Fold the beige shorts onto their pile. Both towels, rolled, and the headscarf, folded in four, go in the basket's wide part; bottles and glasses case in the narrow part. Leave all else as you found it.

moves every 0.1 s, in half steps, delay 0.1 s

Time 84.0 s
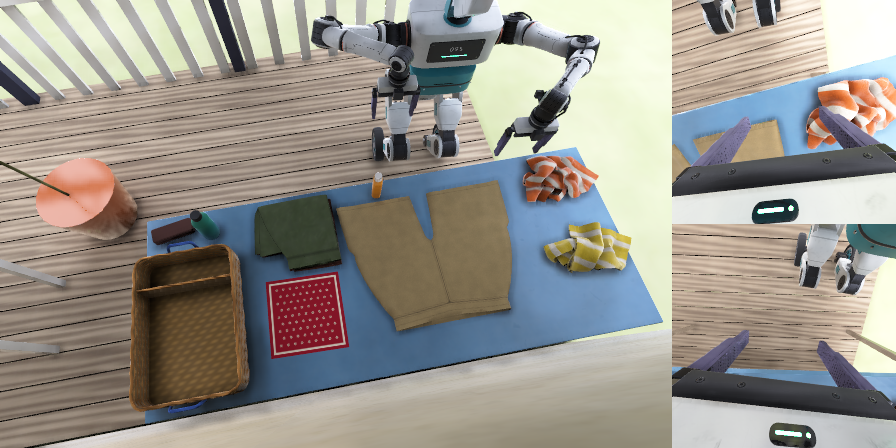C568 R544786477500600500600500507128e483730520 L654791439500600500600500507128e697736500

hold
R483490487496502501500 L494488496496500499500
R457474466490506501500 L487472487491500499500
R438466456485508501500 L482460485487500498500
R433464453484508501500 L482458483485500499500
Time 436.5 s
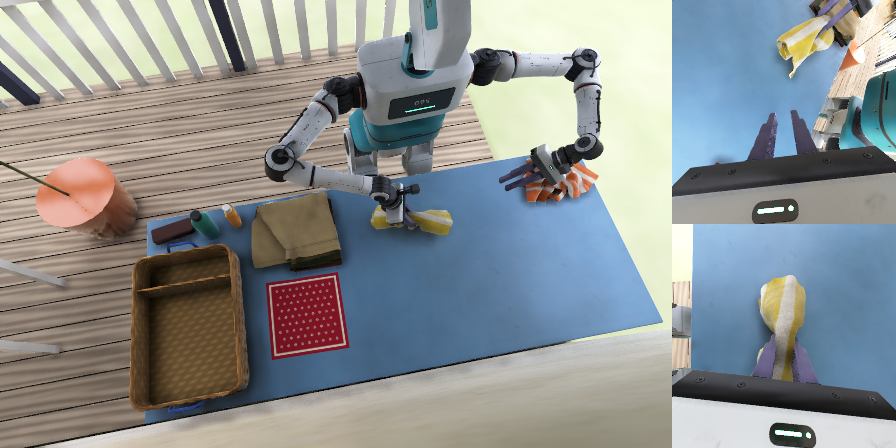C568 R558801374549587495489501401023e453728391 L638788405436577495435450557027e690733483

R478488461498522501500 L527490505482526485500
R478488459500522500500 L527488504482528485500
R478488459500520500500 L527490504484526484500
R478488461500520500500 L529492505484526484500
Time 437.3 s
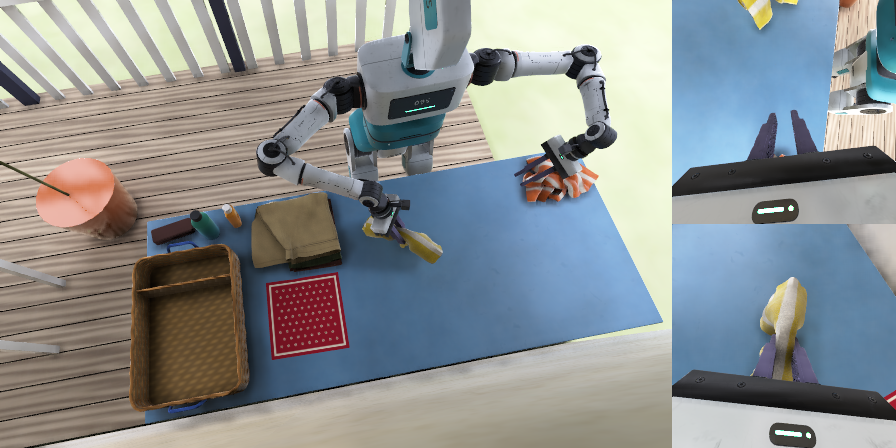C568 R548796356545587479458500409023e448726395 L650784407453588494457483589027e690732485

R476490460500522500500e499490503 L529490505485526486500
R472494455500524500500e497498503 L530490507489528487500
R464502451500524500500e492498507 L530490509494532487500
R461502448500526500500e492500507 L532492508494532487500
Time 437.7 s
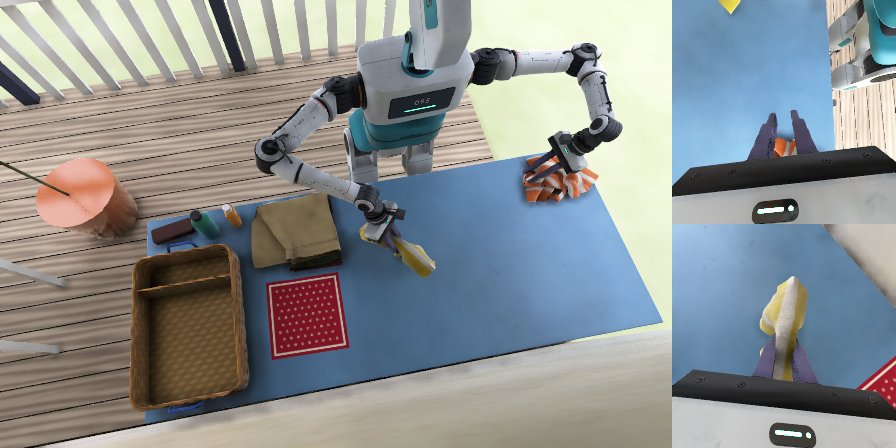C568 R542795347541587472443500418023e446725396 L657782409461592496477495597027e690732485

R460500446500526500500 L532492508494532487500
R461502448498526501500 L533492510495532487500
R462504450498526501500 L531490511495532487500
R461502448500526500500 L533492510495532487500
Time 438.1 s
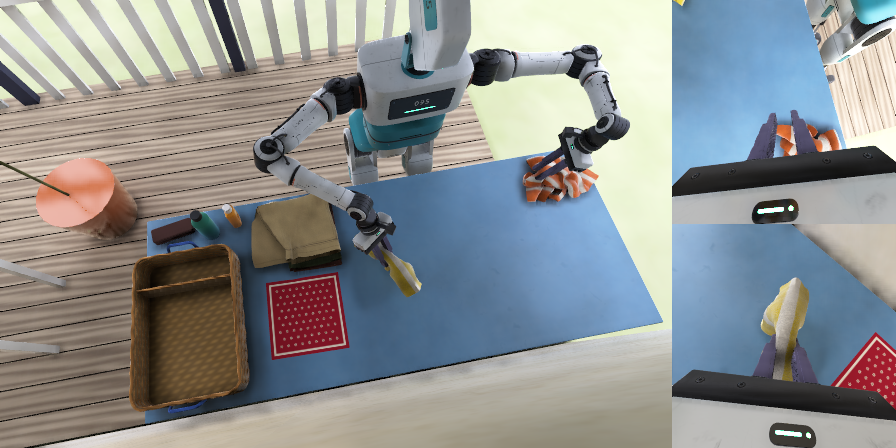C568 R533796335535587464428500430023e446726397 L664780411470595500501501600027e690731484

R461500448500526500500 L533492510496532489500
R462502450500526500500 L532492508496532489500
R462502450498526501500 L532490508495532487500
R462502450498526501500 L532490508495532487500
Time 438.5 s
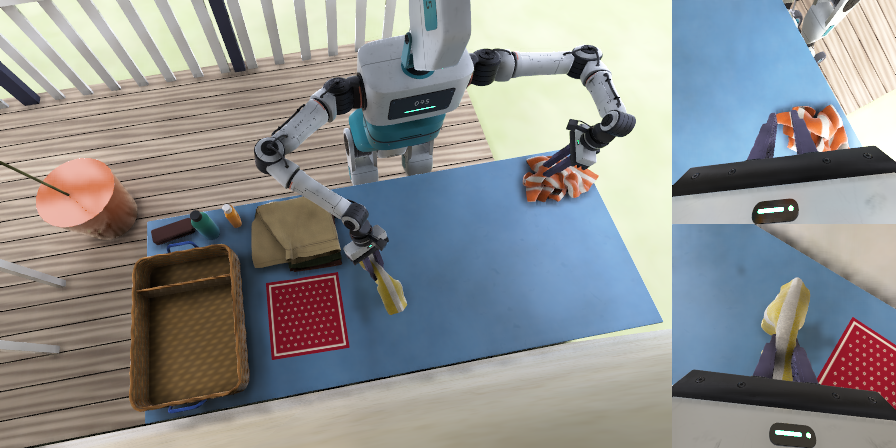C568 R525796323527587458416500445023e447726396 L671778413479598503526503596027e690731483

R462502450500526500500e512494492 L532492508495532487500e499490504
R462502450500526500500 L534492507495532487500
R462500450498526501500 L534490507495532487500
R460502450498526501500 L532490508495532487500
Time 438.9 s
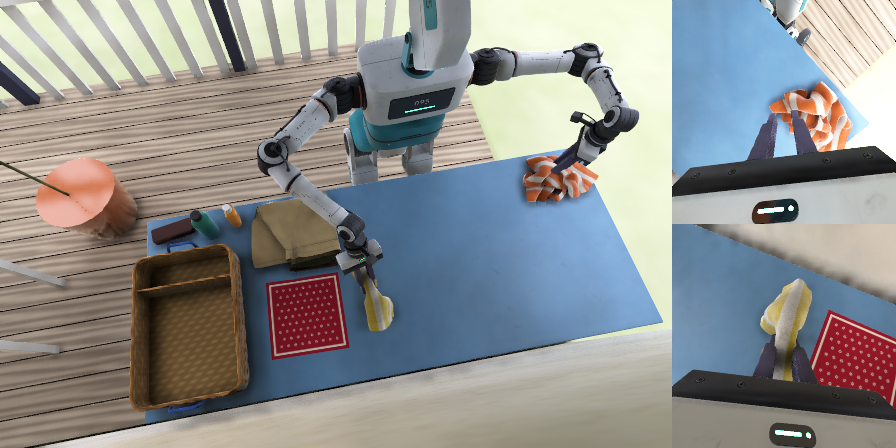C568 R516796312519587454407500463022e449726394 L679776414490599503549503587027e690729484

R460502450500526500500 L532490506494532487500
R460502450500526500500 L532490506494532489500
R463502453500524500500 L532492506496530489500
R478500472498514501500 L520494504497518492500
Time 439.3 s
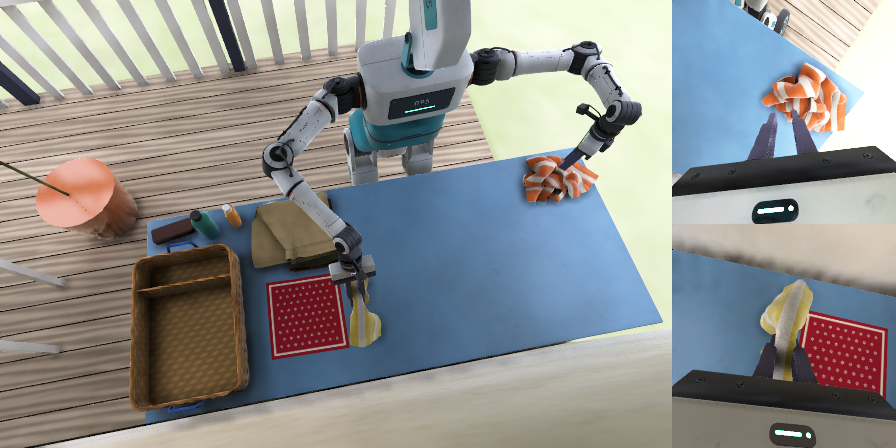C568 R508797301510587451402500481022e453727391 L686774416499600500569501572027e690730487

hold
hold
hold
hold
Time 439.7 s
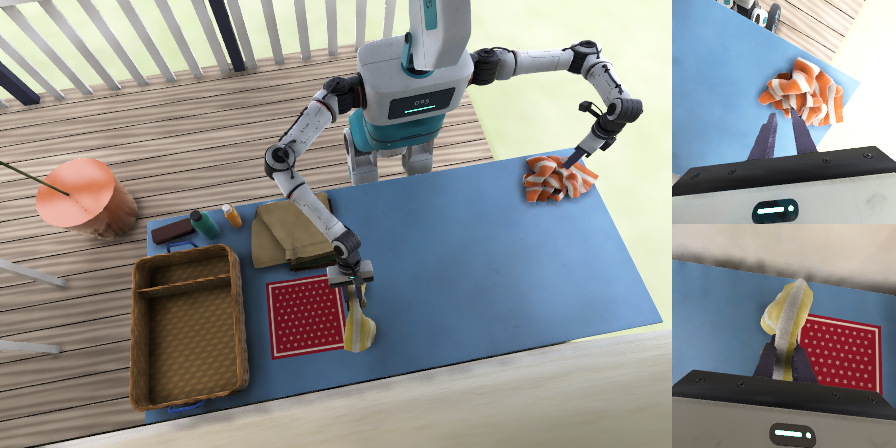C568 R507797300509586450402500482022e453727391 L687773416500600500571500571027e690730487

hold
R500500500502502499500
hold
hold
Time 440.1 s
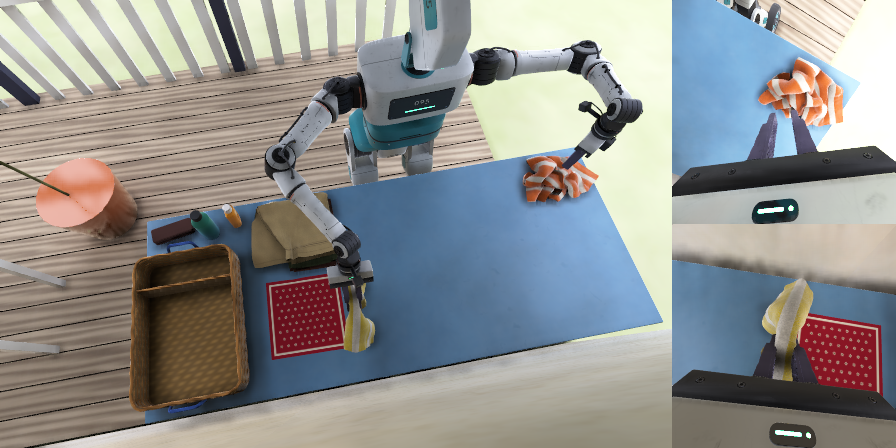C568 R507797300508587451401500483022e454727391 L687773416500600500571500571027e690730487

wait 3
R502502499
R510510499
R522520497
R527526497
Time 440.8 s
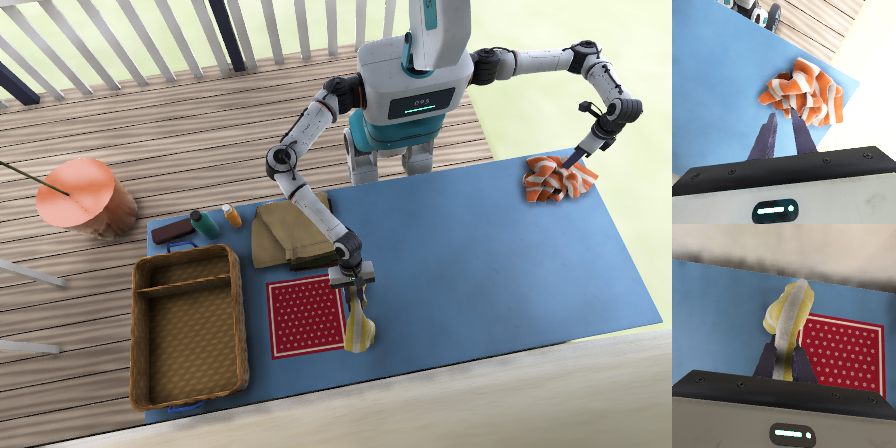C568 R509800300509587451401500483022e456728389 L687773416500600500571500571027e690730487

R528526497
R527526497
R527526497
R528526501
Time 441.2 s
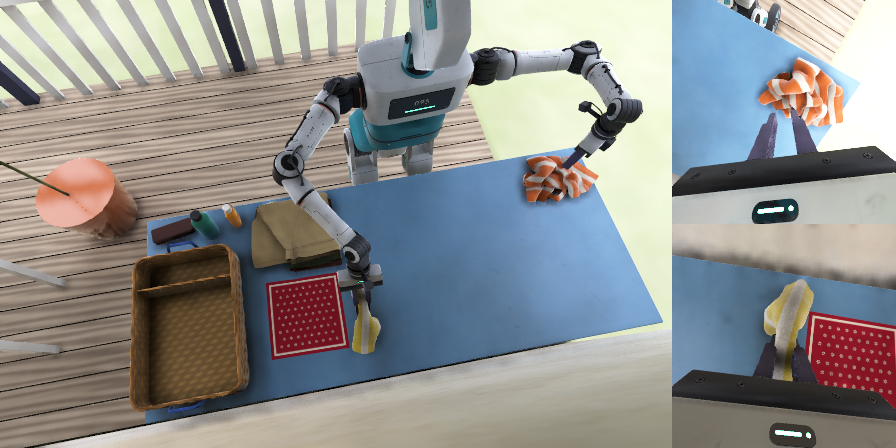C568 R515805299508587451401500483022e460730387 L687773416500600500571500571027e690730487

R529528505
R527528504e520504491
R527528504
R527528505
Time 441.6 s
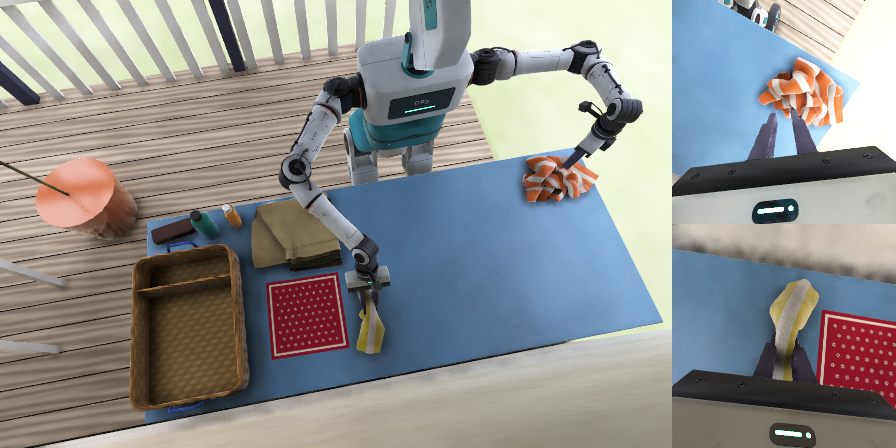C568 R521812300508587451401500483022e465732385 L687773416500600500571500571027e690730487

R528530507
R527528505
R527526504
R516518503
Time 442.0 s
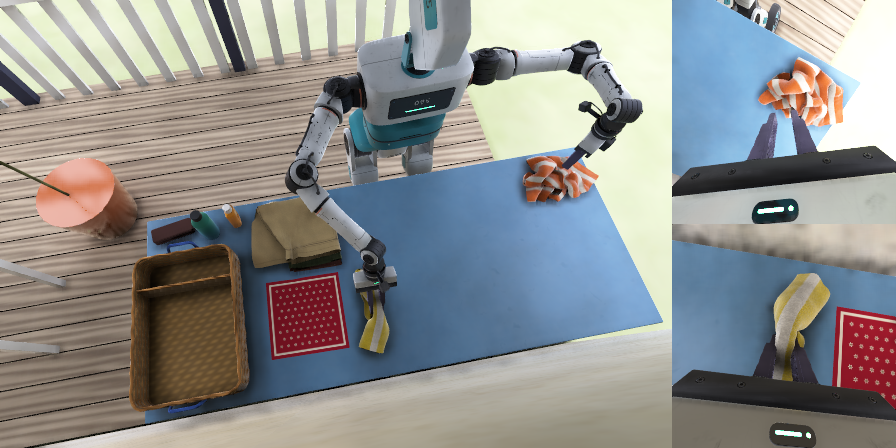C568 R527818301508587451401500483022e470735383 L687773416500600500571500571027e690730487

hold
R501504502
hold
hold
R501504502500500500540
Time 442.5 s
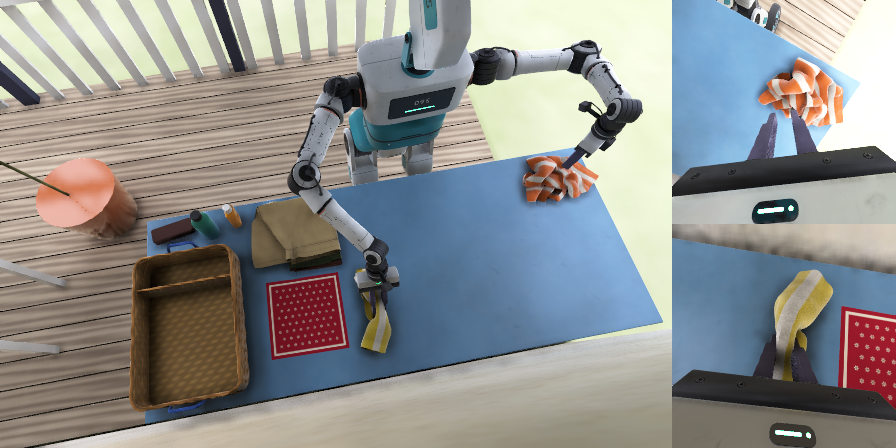C568 R528818301508587451401500483022e470735383 L687773416500600500571500571027e690730487

R500504500500498500540
R500504500502498499540
R498504501502500499540
R499504503502500499540
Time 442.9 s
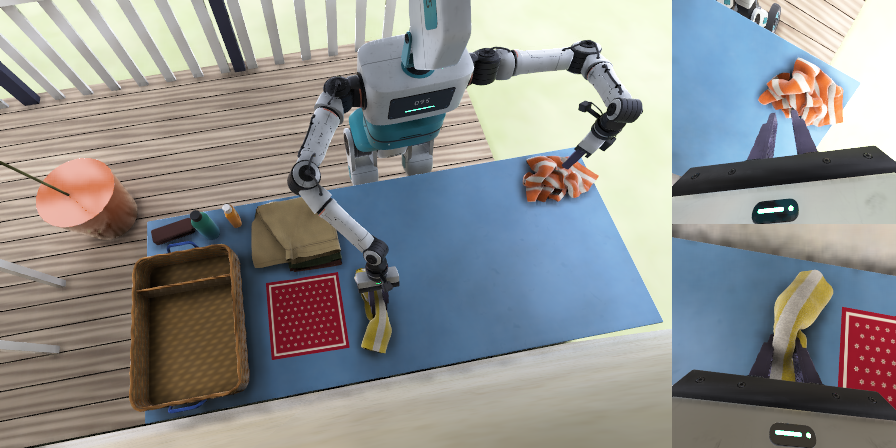C568 R528819301509587451402500482050e470735383 L687773416500600500571500571027e690730487

R500500500499500498540
R500498500499500498540
hold
hold
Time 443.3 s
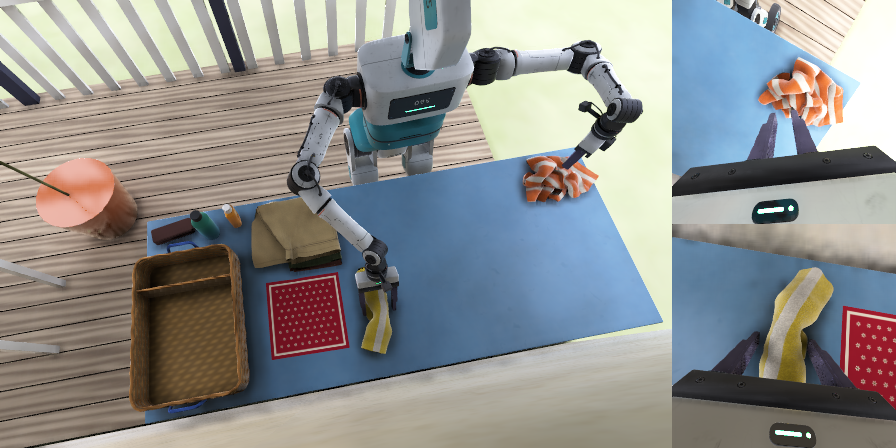C568 R528819302509587451402501482102e470735383 L687773416500600500571500571027e690730487

hold
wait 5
R498472511
R496442525
R494428532
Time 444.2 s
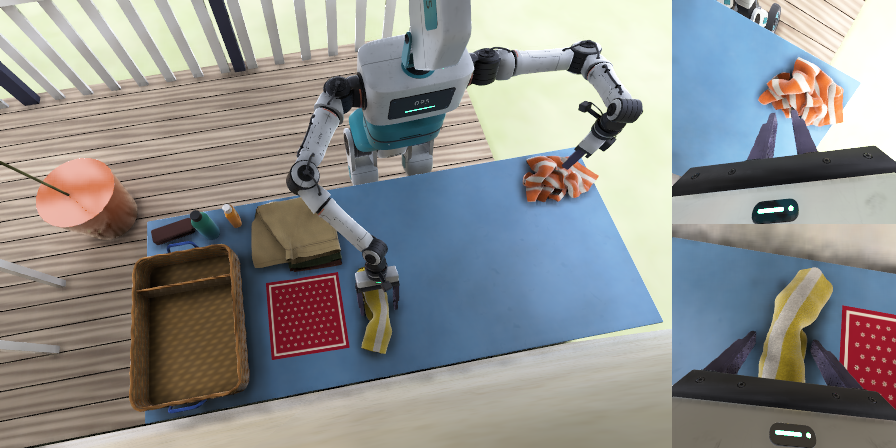C568 R528814303509586451402500482102e466732384 L687773416500600500571500571027e690730487

R494432532
R495434529e475462515
R496434531
R502442537501494502500
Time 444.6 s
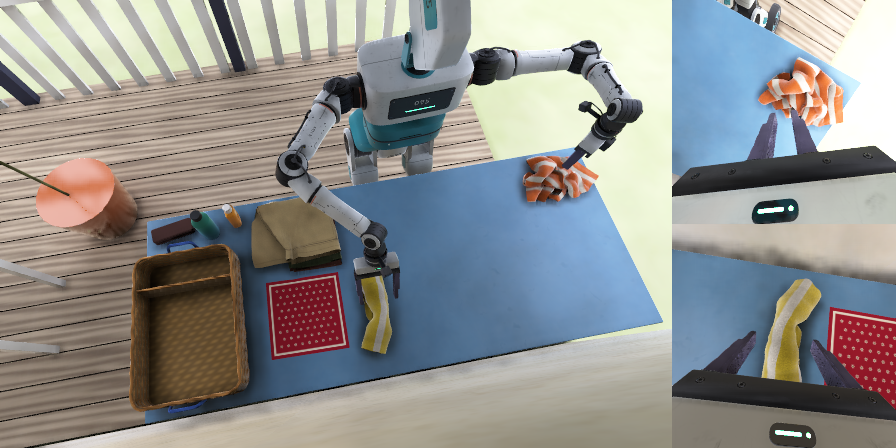C568 R526799310509586450402501482102e460724387 L687773416500600500571500571027e690730487

R509452544501488502500
R512456547500486500500
R512456549502484499500
R512456549502484499500
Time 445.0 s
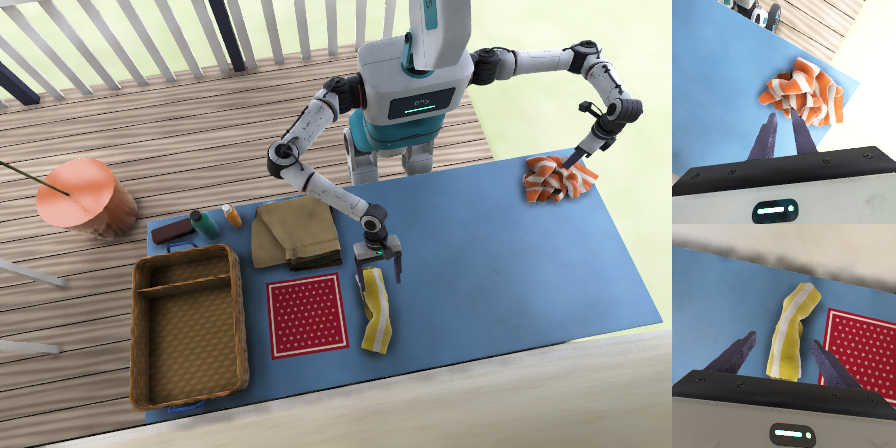C568 R528788320513586451404500474102e454720391 L687773416500600500571500571027e690730487

R513458544500486500500
R507476527
R503492508
hold
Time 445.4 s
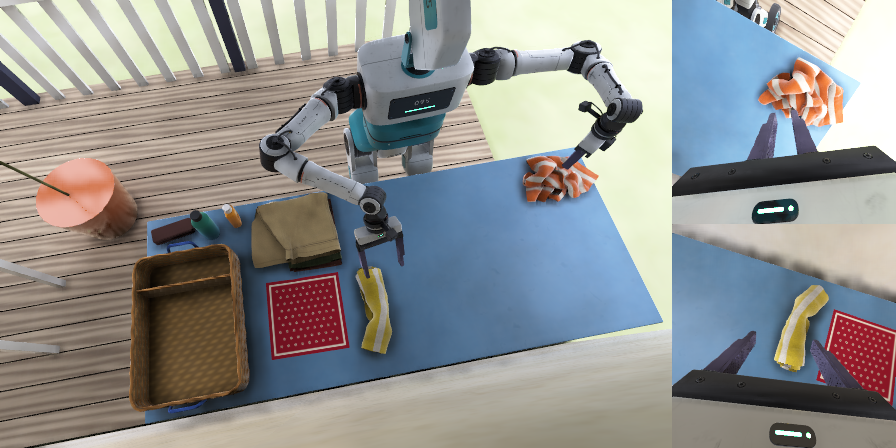C568 R530781327517586452406500466102e452718394 L687773416500600500571500571027e690730487

hold
R515494514499486498460 L522514509496498495522
R531488528497472497460 L546526518492496490500
R537486534494466496460e485498512 L556530523490494489500
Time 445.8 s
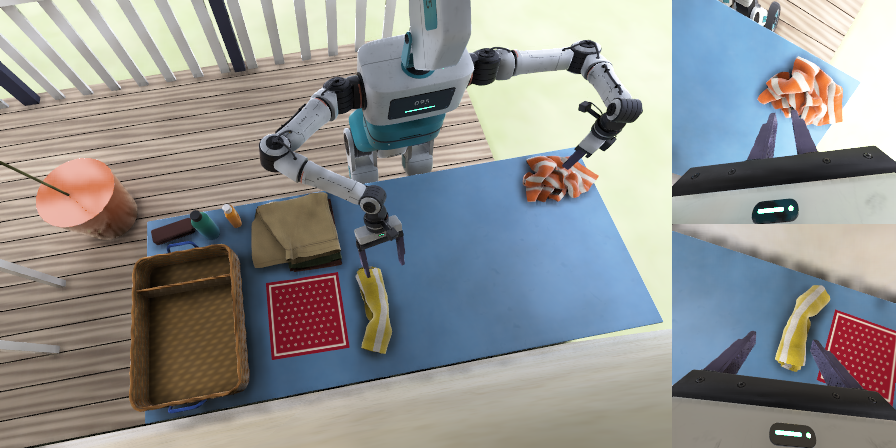C568 R532780329521586454409501460102e451718394 L690775417502600498570500572030e690731491

R537488534496466495500 L556530521490494489500
R534488533496468495500 L554530522490496489500
R536486532496468495465 L554530522490496489500
R537486534496468495500 L554530522492494490500
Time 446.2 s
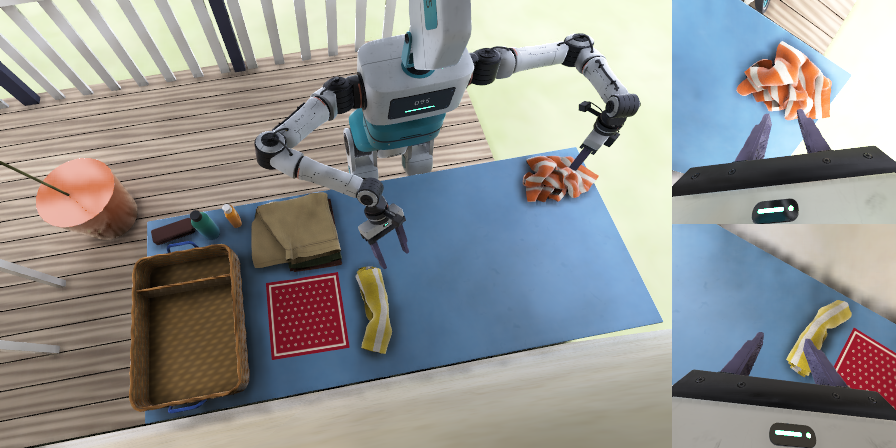C568 R540777337535583457422502438062e448719396 L702782422511599491567500574049e688734502

R535486535496468495500 L554530522492494490500
R535488535496468495500 L554530522490496489500
R535486535496468493500 L554528522490496489500
R536488536496468495500 L556528521490494489500e486512532
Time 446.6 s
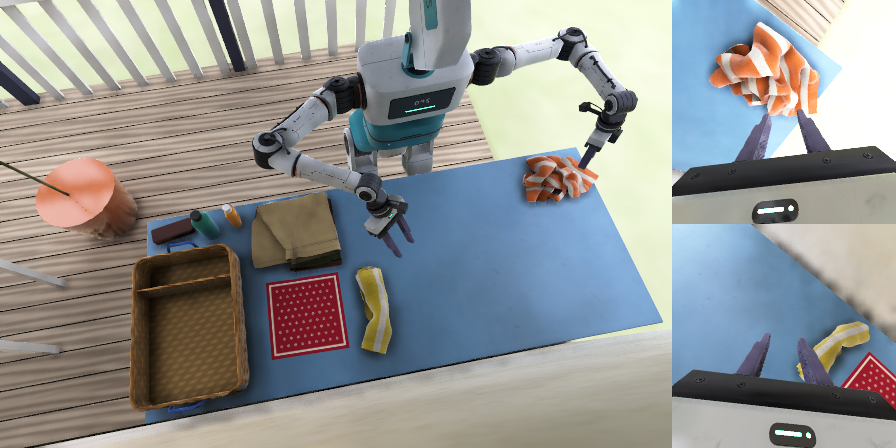C568 R548774344548580465439502421051e446720397 L714789427519597484564500577049e685735511

R535486535494468496500 L556528521490494489500
R535486535494466496500 L554528522490494489500
R533488533496470495500 L549526521492496488500
R520492521499482496500 L530516513
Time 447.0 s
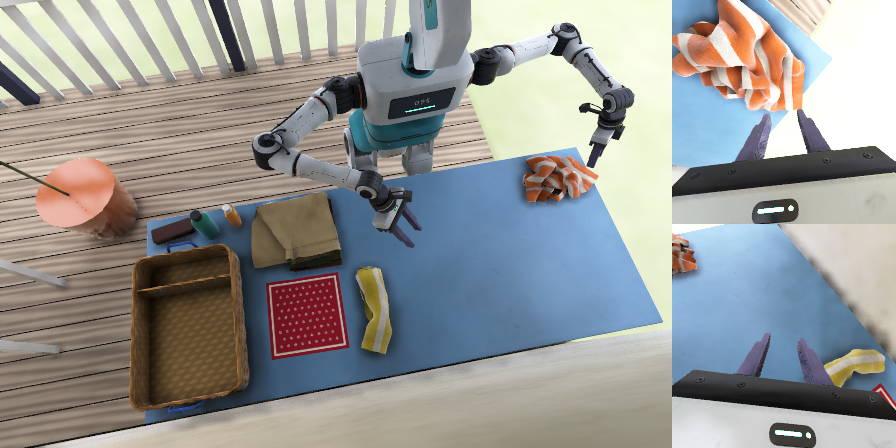C568 R556771352558577475461500408051e447721396 L726795432528594478561500579049e682737517

L510506505499498498500
hold
hold
L504522499500502500490
